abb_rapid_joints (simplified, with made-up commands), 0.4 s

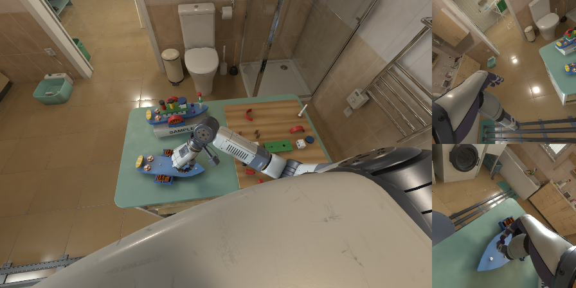R joints 15 19 -38 107 52 -81 -47, 384 -13 76, -1 0 -100, -2 100 0, 2, tips 16 35 124, 17 59 126, 7 45 62, -10 43 55, -22 42 51. L joints -48 78 99 113 94 -103 11, 338 506 531, 0 0 -100, -100 0 0, 96, tips 15 12 123, 21 -106 124, 4 -106 125, -13 -107 122, -28 -104 102. Torso joints 872. Base. Head -23 60. Camera 111 -26 707, 46 -20 -87, -39 -92 0
T_ROB_R: MoveAbsJ [14.6,18.9,-38.0,107.0,52.3,-80.8,-46.6], v10, fine, tool0;
T_ROB_R: g_MoveTo 1.9;
T_ROB_R: Set_thumb [16.1,35.1,124.3];
T_ROB_R: Set_index [16.6,59.2,125.7];
T_ROB_R: Set_middle [6.8,44.8,62.3];
T_ROB_R: Set_ring [-10.0,43.1,55.5];
T_ROB_R: Set_little [-21.9,41.7,50.8];
T_ROB_L: MoveAbsJ [-48.5,78.2,99.2,112.6,94.5,-103.0,11.2], v10, fine, tool0;
T_ROB_L: g_MoveTo 96.0;
T_ROB_L: Set_thumb [15.0,12.0,123.1];
T_ROB_L: Set_index [21.1,-105.7,124.2];
T_ROB_L: Set_middle [3.9,-106.2,125.3];
T_ROB_L: Set_ring [-12.6,-106.9,121.5];
T_ROB_L: Set_little [-28.2,-104.4,102.2];
Set_torso [872.5];
Set_base [0.0,0.0,0.0];
Set_head [-23.0,60.1];

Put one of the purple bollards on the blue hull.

T_ROB_R: MoveAbsJ [14.6,17.9,-38.7,104.8,51.5,-78.9,-47.6], v40, fine, tool0;
T_ROB_R: g_MoveTo 0.0;
T_ROB_R: Set_thumb [17.1,40.1,123.3];
T_ROB_R: Set_index [16.6,53.2,123.7];
T_ROB_R: Set_middle [6.8,44.8,64.8];
T_ROB_R: Set_ring [-10.0,42.6,57.0];
T_ROB_R: Set_little [-20.9,41.2,52.3];
T_ROB_L: MoveAbsJ [-48.5,78.2,99.2,112.6,94.5,-102.9,11.2], v10, fine, tool0;
Set_base [0.0,0.1,0.0];
Set_head [-22.9,60.0];
